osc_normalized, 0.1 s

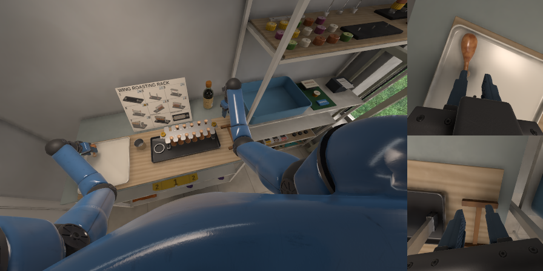R 602 -297 133, 0 0 -100, 27 -96 0, 36. L 566 550 79, 34 6 -94, 20 -98 1, 28. Base. Head -14 60. Camera 95 -15 824, 48 -12 -87, -24 -97 0

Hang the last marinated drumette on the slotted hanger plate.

[0.000, 0.000, 0.000, 0.000, 0.000, 0.000, 0.23, -0.004, 0.017, -0.003, 0.005, 0.007, 0.011, 0.41, 0.000, 0.000, 0.000, 0.000, 0.000]
